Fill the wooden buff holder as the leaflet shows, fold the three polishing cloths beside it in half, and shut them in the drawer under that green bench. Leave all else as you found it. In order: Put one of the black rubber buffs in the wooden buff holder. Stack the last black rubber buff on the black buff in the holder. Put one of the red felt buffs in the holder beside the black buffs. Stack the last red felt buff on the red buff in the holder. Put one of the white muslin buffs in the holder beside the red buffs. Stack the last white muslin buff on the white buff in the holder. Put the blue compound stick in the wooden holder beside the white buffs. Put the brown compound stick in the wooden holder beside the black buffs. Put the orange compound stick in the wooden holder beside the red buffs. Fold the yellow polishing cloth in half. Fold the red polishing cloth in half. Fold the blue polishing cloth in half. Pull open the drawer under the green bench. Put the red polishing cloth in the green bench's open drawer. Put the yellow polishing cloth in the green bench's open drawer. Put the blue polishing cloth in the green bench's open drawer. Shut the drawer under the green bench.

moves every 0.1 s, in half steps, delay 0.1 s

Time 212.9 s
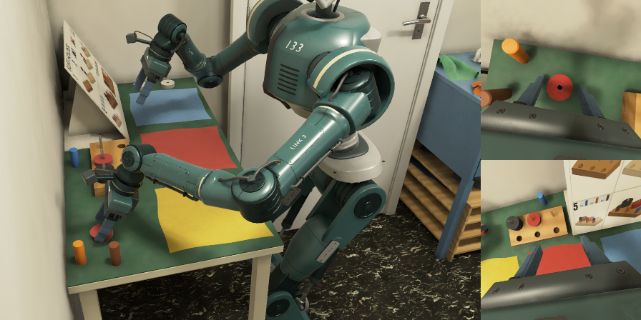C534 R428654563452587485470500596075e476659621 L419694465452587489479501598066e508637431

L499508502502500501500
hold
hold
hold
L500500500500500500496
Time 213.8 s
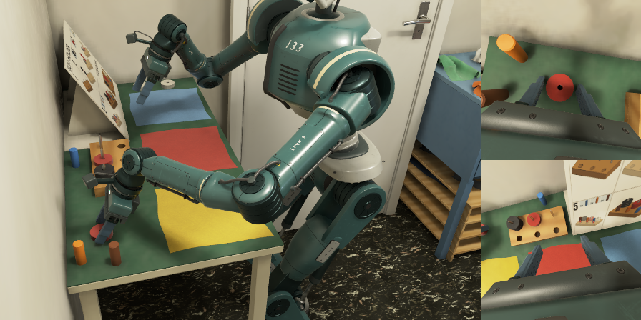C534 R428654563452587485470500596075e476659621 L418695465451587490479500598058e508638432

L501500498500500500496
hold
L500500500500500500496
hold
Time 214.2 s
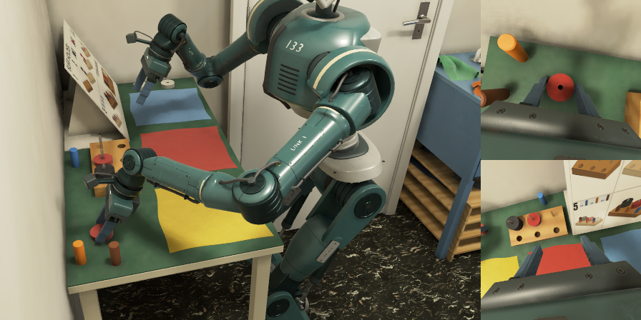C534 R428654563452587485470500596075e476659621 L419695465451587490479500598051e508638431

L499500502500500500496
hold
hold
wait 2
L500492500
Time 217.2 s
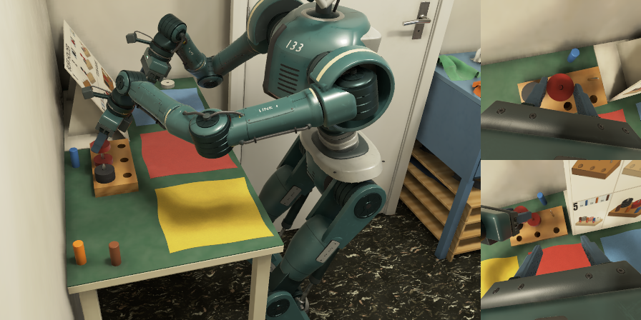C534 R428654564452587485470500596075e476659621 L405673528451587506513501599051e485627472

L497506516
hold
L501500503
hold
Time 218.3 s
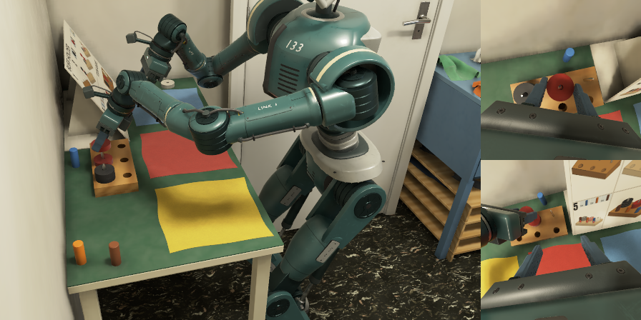C534 R428654563452587485470500596075e476659621 L405675531451587506513501599051e485627474

L500510500
L501510498
L501510498
L500512500
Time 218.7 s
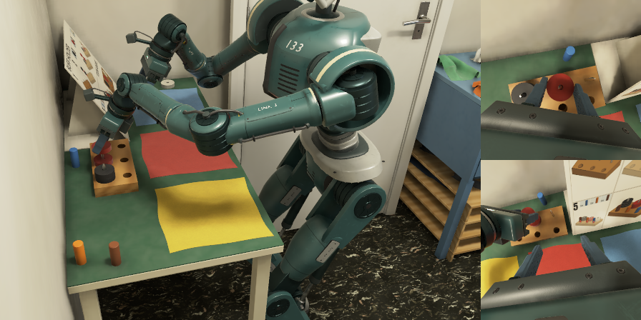C534 R428654563452587485470500596075e476659621 L405677531451587506513501599051e485628474

L500512500
L499512502
L500512500
L500512500
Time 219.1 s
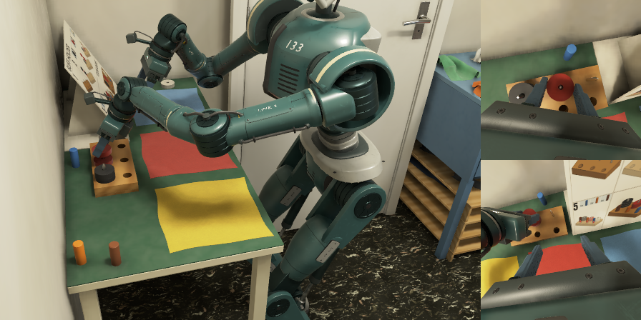C534 R428654564452587485470500596075e476659621 L405680531451587506513501599051e485630475

L500510500
L500510500
L500512500
L500512500
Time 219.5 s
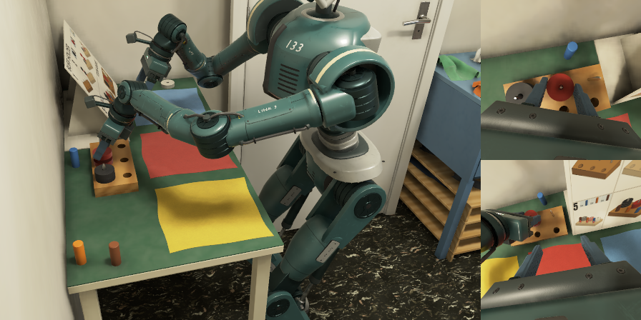C534 R428654564452587485470500596075e476659621 L405682531451587506513501599051e486631475

L500510500
L500508500
L500506500
L500504500
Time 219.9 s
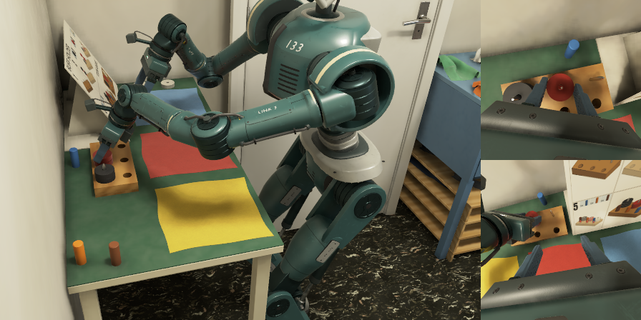C534 R428654563452587485470500596075e476659621 L405684531451587506513501599051e486631476

hold
L500504500
hold
hold
L500500500
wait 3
L500500500500500500510
hold
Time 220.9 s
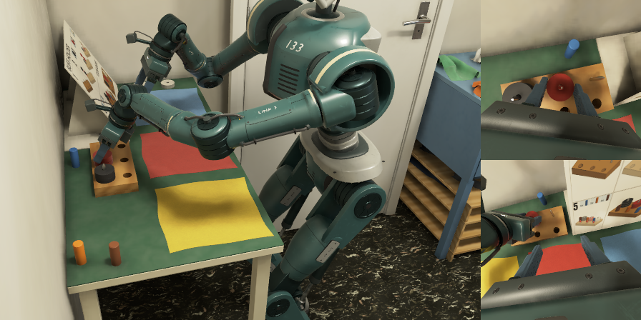C534 R428654564452587485470500596075e476659621 L405684531451587506513501599051e486631475

hold
hold
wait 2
L503494499
L506484500
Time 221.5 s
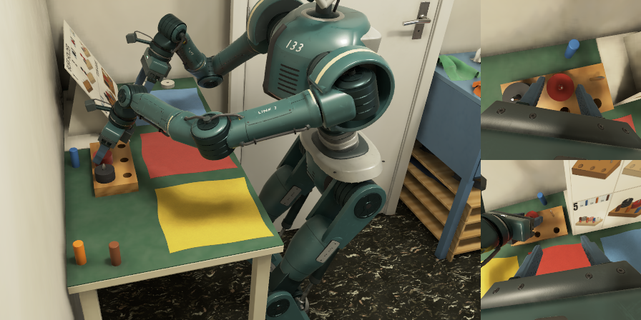C534 R428654564452587485470500596075e476659621 L405683531451587506513501599061e486631475

L511472499
L516464497
L520454489
L524452478
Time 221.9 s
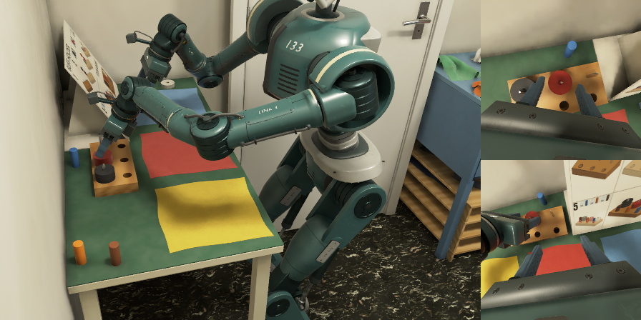C534 R428654564452587485470500596075e476659621 L408676530450587506513501599061e485629471

L529462454501492503500
L533478433501486504500
L533490420501484504500
L532496418501484504500
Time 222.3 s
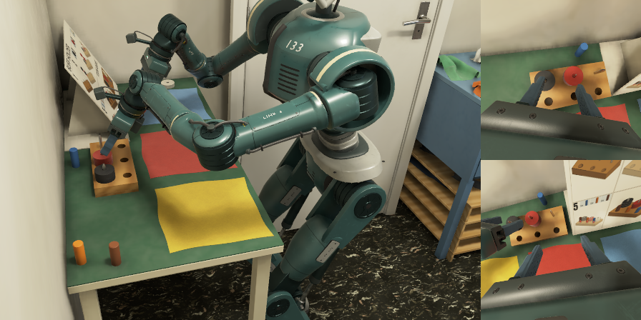C534 R428654563452587485470500596075e476659621 L415670517447585502505500600061e489628456

L532498418501484504500
L532498418499484504500
L532500418499484504500
L530502417499486504496
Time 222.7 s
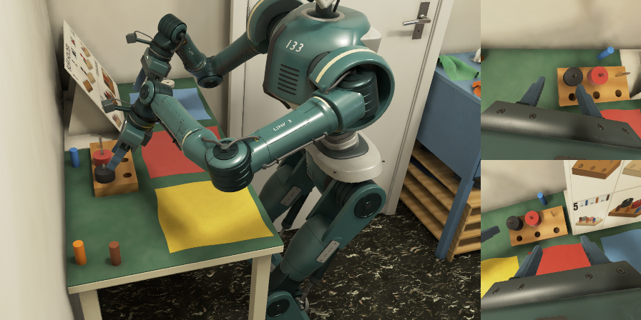C534 R428654564452587485470500596075e476659621 L422669499444583496493500600061e497629441

L529506415499488504500
L528508417499490504500
L528508417499490504497
L528508417499490504500
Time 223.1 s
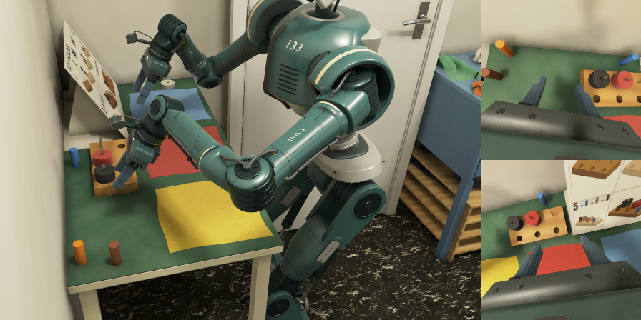C534 R428654564452587485470500596075e476659621 L429670481442581491485500599054e508630428

L527508418498490506497
L527508418498490506500
L528508417501490504500e562490454
L527508418501490504496e561486458
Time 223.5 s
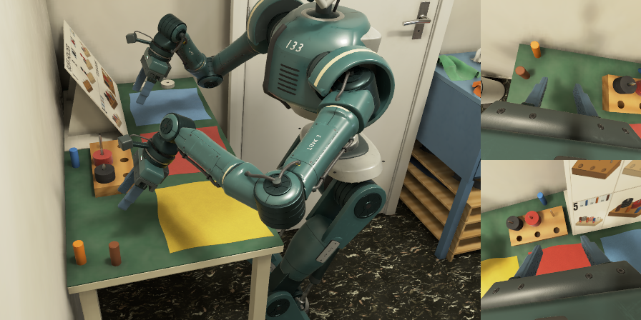C534 R428654564452587485470500596075e476659621 L435672463440579486477500597051e521630418

L524508428499492504500
L520506441499494504500
L517504453499494502500
L514504462499494502500
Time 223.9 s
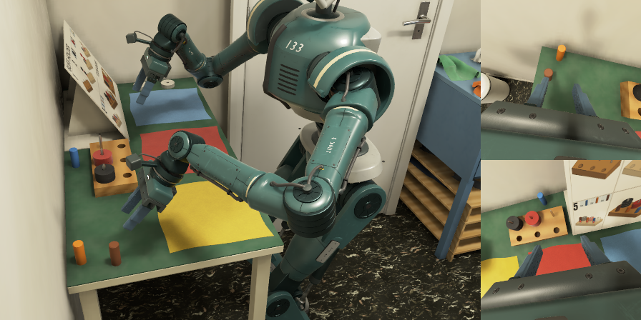C534 R428654563452587485470500596075e476659621 L440673450439577483472500596047e531628412

L508502473
L505502483
hold
L501500498
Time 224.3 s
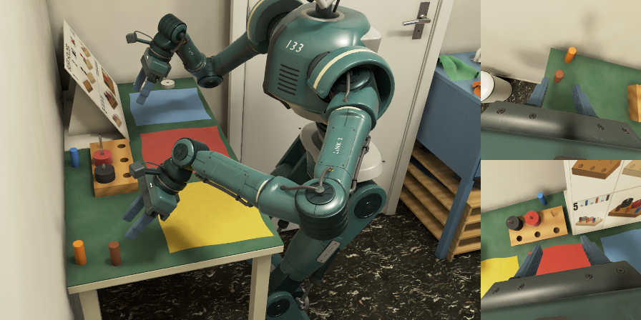C534 R428654563452587485470500596075e476659621 L441674446438577482471500596047e534627411

L500500500
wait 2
R500496500 L500496500
R500482500e500482500 L500484500e498480499
R500466500e500464500 L500466500e498464499
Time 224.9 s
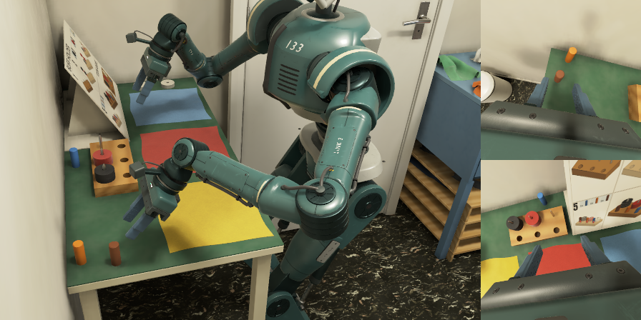C534 R428652563452587485470500596075e475657620 L441672446439577482471500596047e534626411

R500452500e498456499 L500452500e498456499
R500450500e495454496 L500448500e498456499
R500452500e497456497 L500452500e498456499
R500460500e500458500 L500460500e500460500
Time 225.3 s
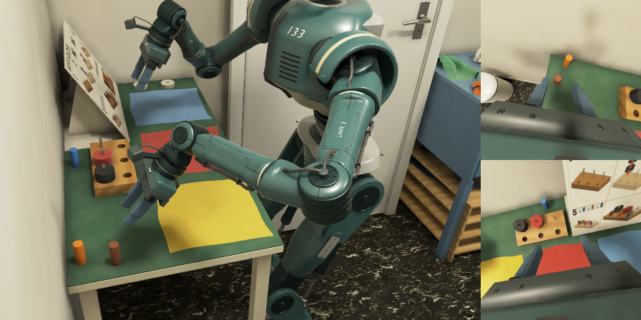C534 R428641564452587485471500596075e475647620 L441661446438577482471500596047e534616411

R500464500e504462501 L500466500e499462502
R500474500e509466505 L500474500e499464502
hold
R500500500
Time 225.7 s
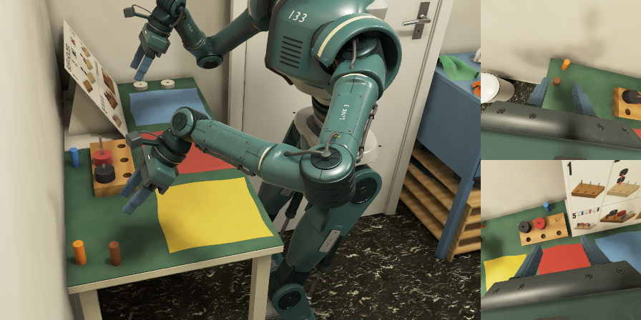C534 R428636564452586485470500596075e476641621 L441656446438577481471500596047e534609411

hold
hold
hold
hold
R499498497500498500500
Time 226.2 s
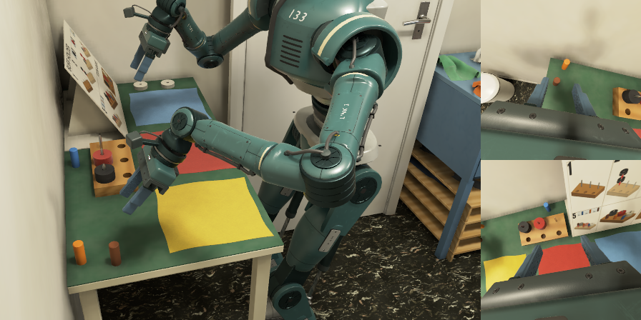C534 R428636564452587485470500596075e476641621 L441656446438577482471500596047e534610411

R499498491499496502500
R498498485497492503500
R499498477495486503500e498494508
R499496470494482505500e496488511
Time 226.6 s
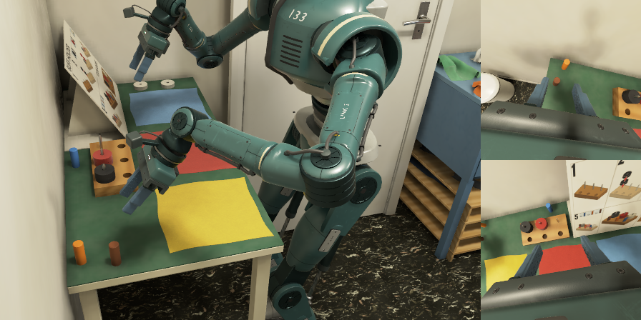C534 R427636561452586482466501594075e475641621 L441656446438577482471500596047e534610411

R499496464494478506500e495488509
R499494456492474506500e496490507
R501492448489470507500e493488508
R505490443487468509500e495486511
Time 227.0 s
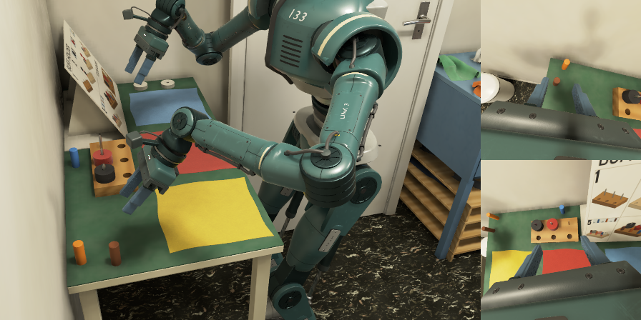C534 R427635552453582469450504587075e474638623 L441656446438577481471500596047e534609411

R510490440485466508500e494486513
R514488435482462509500e493482515
R518486434481462509500e495482517
R525482434479462508500e493480515
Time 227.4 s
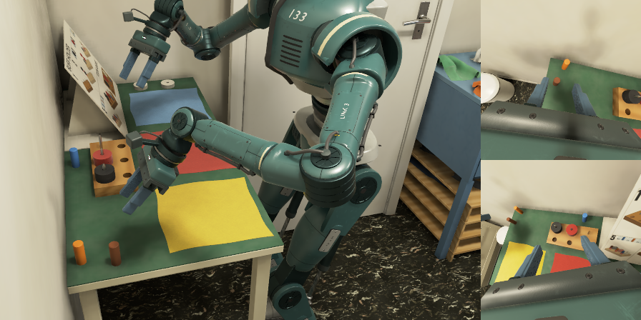C534 R430633539459575448429508570075e472634625 L441656446438577482471500596047e534610411

R527478433476462509500e493478517
R530476436472462508500e496478520
R531472441470466508500e496476520
R532468445467470506500e496476520
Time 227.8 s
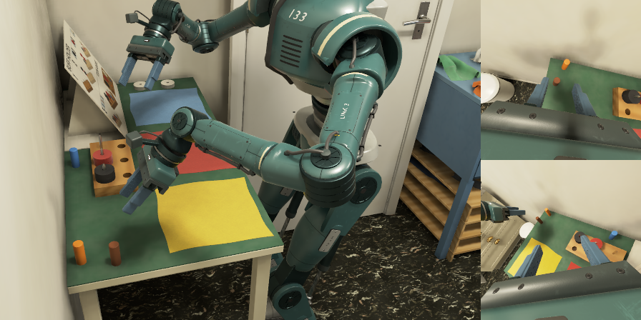C534 R436628525472561426412514545075e471630629 L441656446438577482471500596047e534609411

R528462450462472507500e497474522
R523458459460476507500e499474523
R514452469460484507500e499472523
R503448478459490504500e499472523
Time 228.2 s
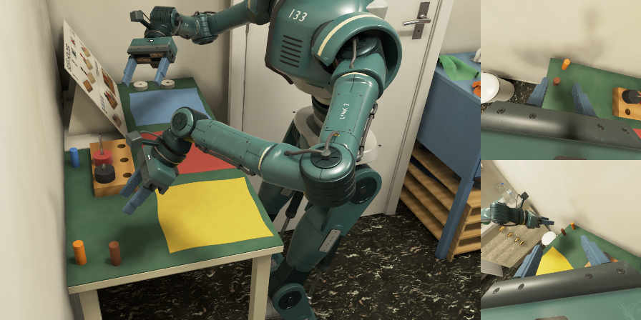C534 R442620515485538409404518523075e470624633 L441656446438577482471500596047e534609411

R491446487457498503500e501472523
R480450496455504503500e504474522
R473458506458512500500e505478518
R459466517459520498500e505480518
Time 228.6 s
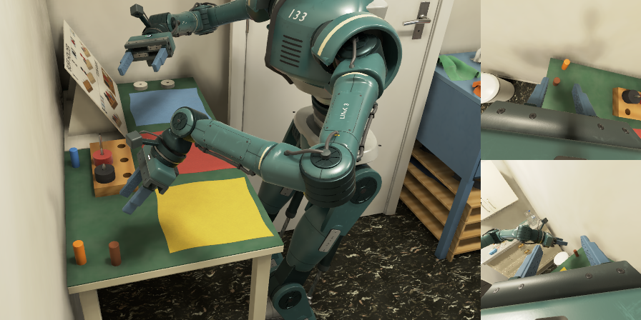C534 R439609513485508401404523516075e471618638 L441656446438577482471500596047e534609411

R447474528461526496500e505480516
R433482540465534498500
R427490555470542497500
R417504573474550496500e507476519
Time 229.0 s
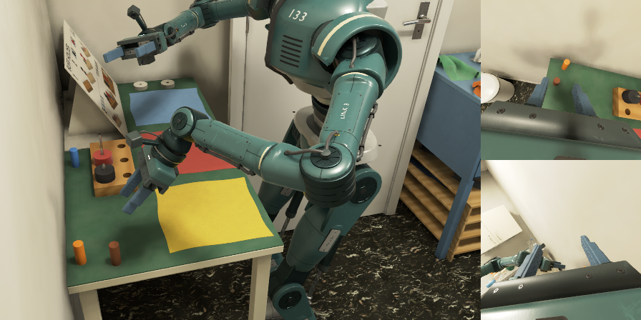C534 R427604520464482408409531529075e472615642 L441656446438577482471500596047e534609411

R413514586480554498500e507476519
R415524599486558498500e508482515
R419534611491560495500e510484516
R429540622495564494500e510484516
